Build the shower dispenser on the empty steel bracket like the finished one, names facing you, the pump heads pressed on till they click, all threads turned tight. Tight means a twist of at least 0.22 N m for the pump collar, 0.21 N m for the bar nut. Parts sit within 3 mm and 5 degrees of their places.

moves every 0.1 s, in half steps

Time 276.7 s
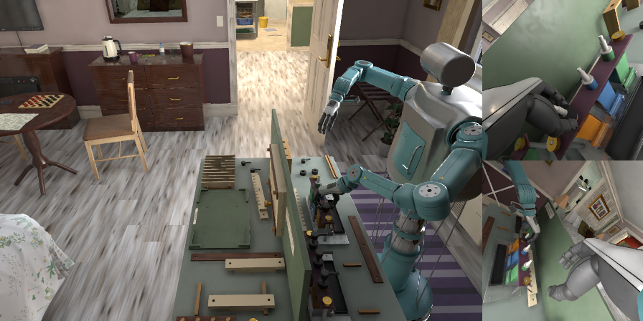C532 R594678595486598484437479425050t515514625i522580625m504579626e654637682 L583729519500600500593500463027t520476624i521433625m503436625e641664447

L500500502500524500500t494471490
L500500502502520500500
L500498502502512500500
Lt492472490
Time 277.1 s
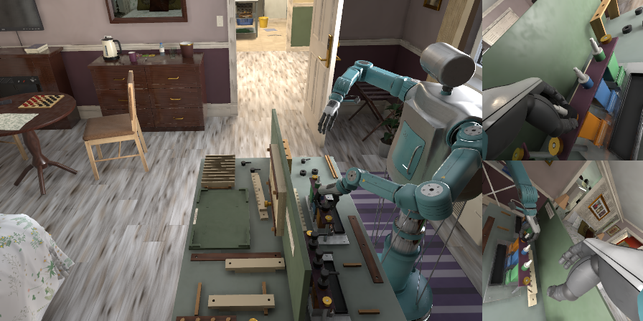C532 R594678595486598484437479425050t515514625i522580625m504579626e654637682 L583729518500600500588500452027t520476624i521432625m503436624e641662446

L500500504
hold
R499512506500502498500 Lt495485497i500510498m501503499
R494532519502508498500 Lt501500500i500501500m500500501
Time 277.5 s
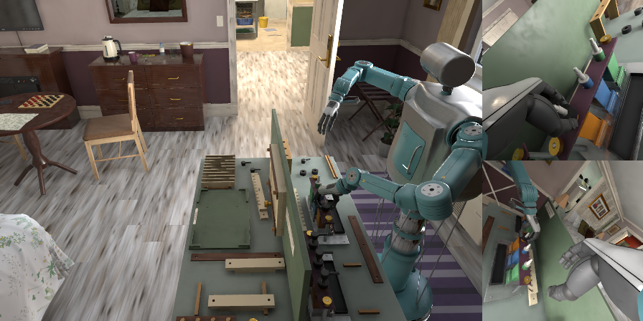C532 R593680595487598484436479426050t515514625i522580625m504579626e654637682 L583729518500600501588500452027t520476624i521432625m503436625e641662446

R487556533504514496500 Lt500501500i500499500m500499500
R480580544506522495500 Lt499501500i500498500m500498500
R477594552505526493500 L500486502t499501499m500498499
R477600554505526493500 L500462500t499502500i500497500m500497500e497478494
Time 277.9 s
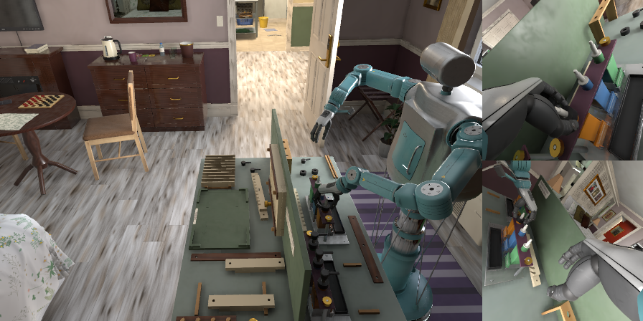C532 R589697605489599490424485437050t515514625i522580625m504579626e656642683 L583727519500600501587500451033t520479624i521430626m503433625e641662446

R477600556505526493500 L500452498t498507500i500492500m500488500e497470492
R477600556505528493500 L500460500t496508500i500491500m501488500
R477602554505528491500e493528495 L500472500t496506500m501490500
R477602554505526491500e489528491 L500484500t497502500
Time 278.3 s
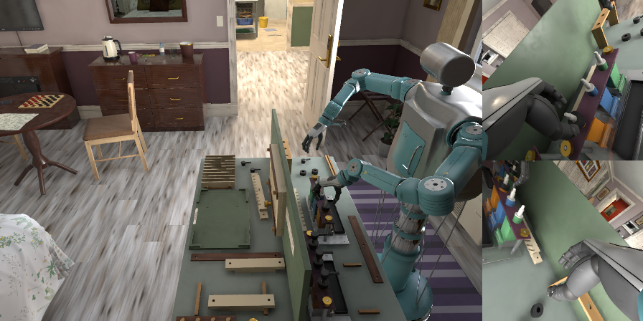C532 R585719617493600495412492452050t515514625i522580625m504579626e656649683 L583719519500600501587500451050t517486624i521421626m504421625e641657445

R477600554505526493500 L500492498t498500500
R477600556505528491500
R479590550503524494500
R484574540504518496500
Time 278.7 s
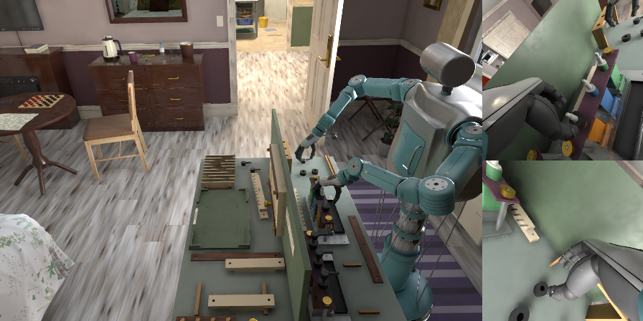C532 R580739629498600499405498469050t515514625i522580625m504579626e653657680 L583718519500600501587500451050t516486624i521421626m504421625e641656444

R488552525502514496500
R495534513
R498520504
R500512502
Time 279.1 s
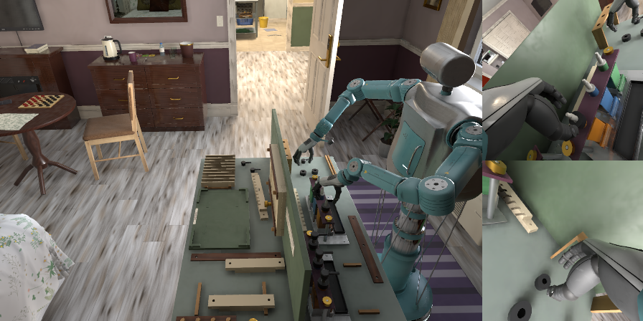C532 R579746631500600499404500473050t515514625i522580625m504579626e652661678 L583718519500600501587500451050t515486624i521421626m504421625e641656444

R498506500
R500502500
hold
hold
hold
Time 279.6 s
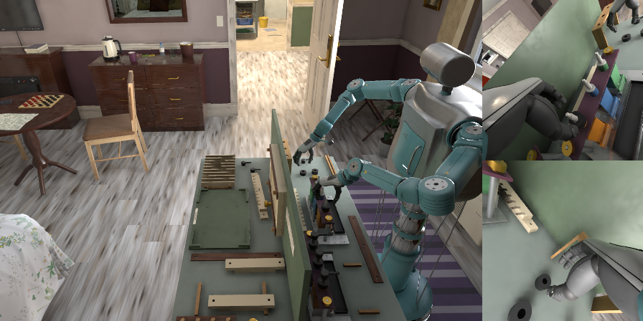C532 R579746631500600500404500473050t515514625i522580625m504579626e652661677 L583718519500600501587500451050t515486624i521421626m504421625e641656444

R502524498
R502548496502500500500
R502562496
R500560496e488530477
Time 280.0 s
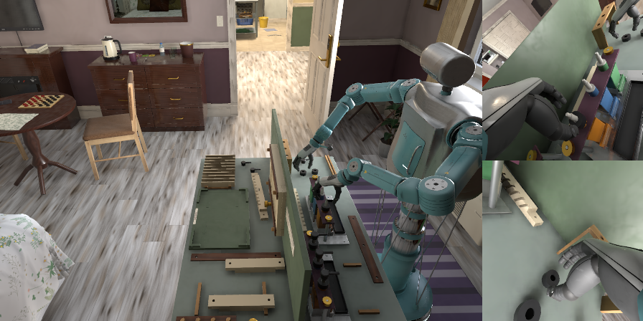C532 R580756631500600500404500473050t515514625i522580625m504579626e651666675 L583718519500600501587500451050t515486624i521421626m504421625e641656444

R500546498
R500530500
R500518500
R500508500
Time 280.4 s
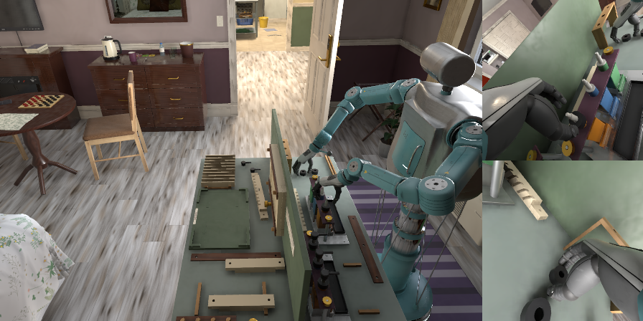C532 R579762631500600500404500473050t515514625i522580625m504579626e649670672 L583718519500600501587500451050t515486624i521421626m504421625e641656445

R500502500
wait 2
Rt500507500i499495500m500495500
hold
Ri500495500m500495500
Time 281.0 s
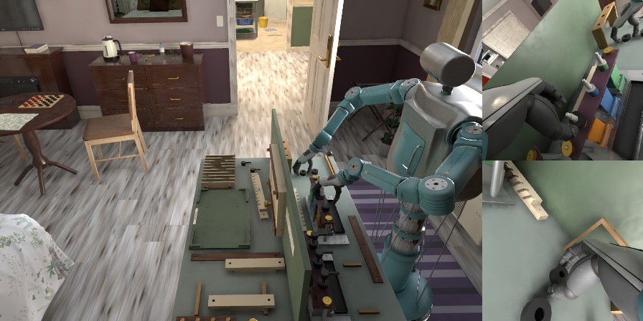C532 R580762631500600500404500473043t515518625i521576626m504576625e649670672 L583718519500600501587500451050t515486624i521421626m504421625e641656445

Rt500505500i500495500m500495500
Rt500504500i500495500m500495500
Rt500504500i500495500m500495500
Rt500505500i500494500m500495500
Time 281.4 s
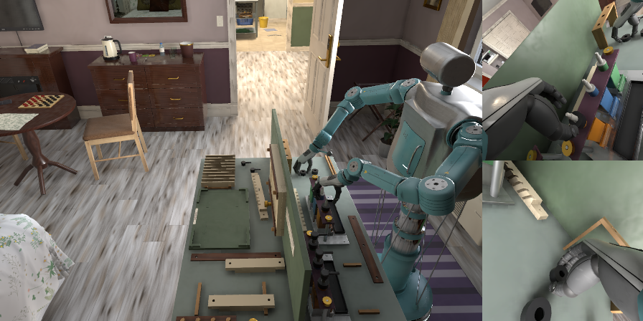C532 R580762631500600500404500473033t515522625i521571626m504570625e649670672 L583718519500600501587500451050t515486624i521421626m504421625e641656445

Rt500505500i500494500m500495500
R500502500t500502500i500499500m500499500
Rt501506498i500497499m500499499
Rt501510497i500495498m500498498
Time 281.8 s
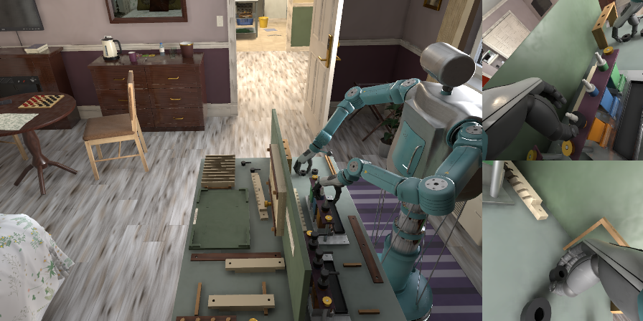C532 R580762631500600500404500473031t515523625i521569626m504568626e649670672 L583718519500600501587500451050t515486624i521421626m504421625e641656445

Rt501513497i500493498m500497498
R500486498t501511498
R500460496
R500432478i499492498
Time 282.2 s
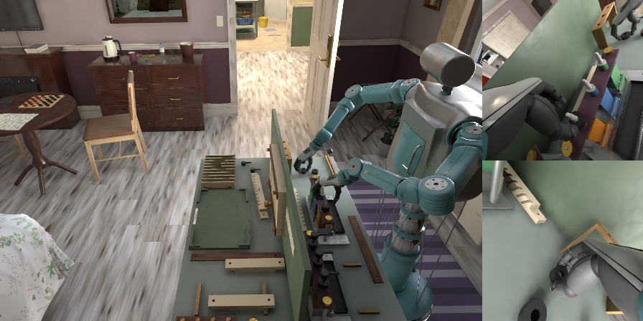C532 R579757630500600501404500473029t515524624i521569625m504568625e650668673 L583718519500600501587500451050t515486624i521421626m504421625e641656445

R504414451
R504404431
R503400425e480464498 L500500500
R503400423e473464490
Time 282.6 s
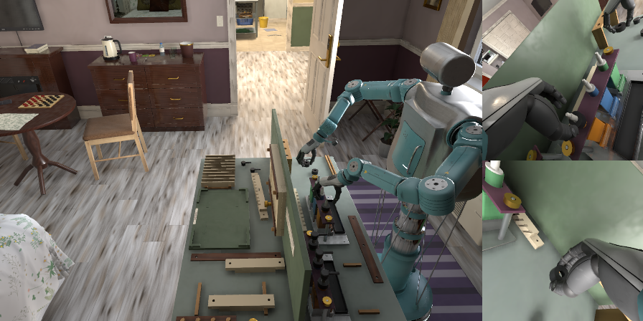C532 R580739618499600500404500473029t515524624i521569625m504568625e648661674 L583718519500600501587500451050t515486624i521421626m504421625e641656445

R503400425e468470483
R505402421e464470477
R504410413
R503422403
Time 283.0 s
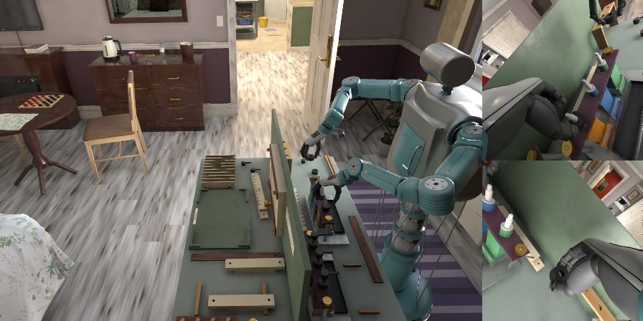C532 R581716598499600500404500473029t515524624i521569625m504568625e640655670 L583718519500600501587500451050t515486624i521421626m504421625e641656445

R506442393
R505462383e438494419
R505482377e439500403
R505496383e449506402
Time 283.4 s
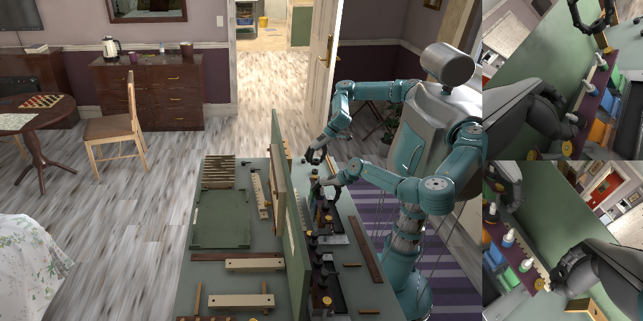C532 R582710573500600501404500473029t515524624i521569625m504568625e627654653 L583718519500600501587500451050t515486624i521421626m504421625e641656445

R505502401e462508413
R503508429
R502514462
R501518486
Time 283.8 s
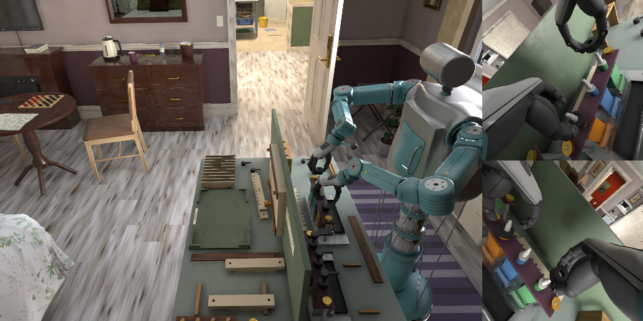C532 R583712560500600501404500473029t515524624i521569625m504568625e622656639 L583718519500600501587500451050t515486624i521421626m504421625e641656444

R500514498
R500508500t500511498m500497500
hold
hold
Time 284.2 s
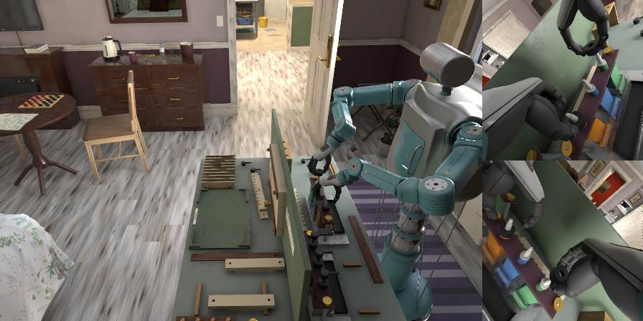C532 R583713560500600500404500473029t515524624i521569625m504568625e622657638 L583718519500600501587500451050t515486624i521421626m504421625e641656444

hold
R502508504500500498500
R507516505498500496500
R506526503499502506500
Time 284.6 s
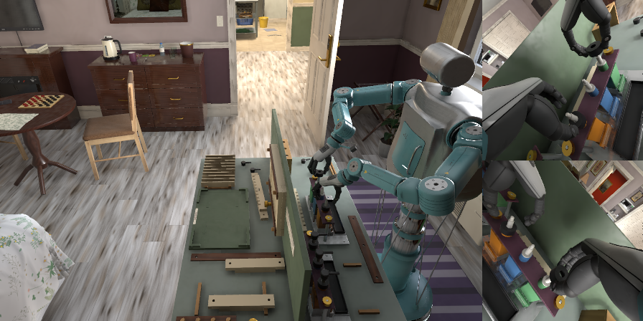C532 R584715561501600500404500474029t515524624i521569625m504568625e622658639 L583718519500600501587500451050t515486624i521421626m504421625e641656444

R504532502500500520500
R508532499500500524500
R510526499500500520500
R508518499499500514500
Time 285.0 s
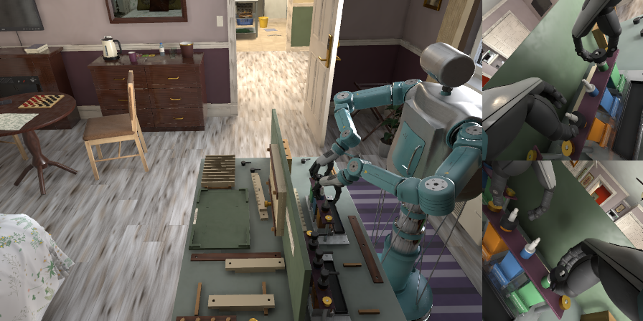C532 R585721561485599500405486474029t515524624i521569625m504568625e624664639 L583718519500600501587500451050t515486624i521421626m504421625e641656444

R502512500499500508500
R494508501
R486504501
R490504499501500492500
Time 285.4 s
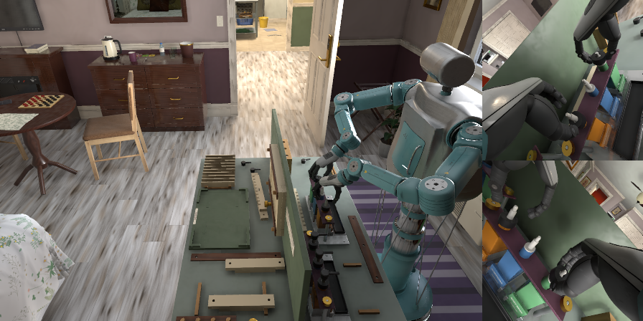C532 R583723561483599499405484474029t515524624i521569625m504568625e625665639 L583718519500600501587500451050t515486624i521421626m504421625e641656444

R498504498501500486500e495486494
R500502500499500490500
R500502502500500496500
hold
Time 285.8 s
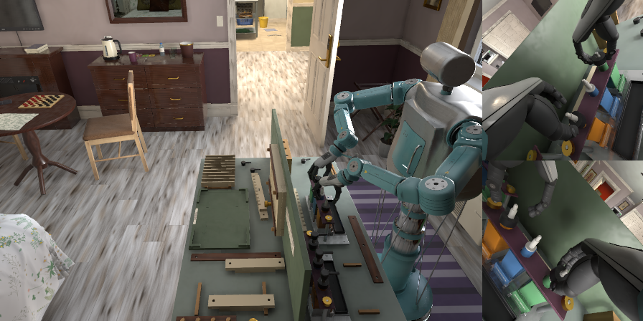C532 R583724561490599499404490474029t515524624i521569625m504568625e624664639 L583718519500600501587500451050t515486624i521421626m504421625e641656445

hold
R504504500
R510508501500500498500
R508510501
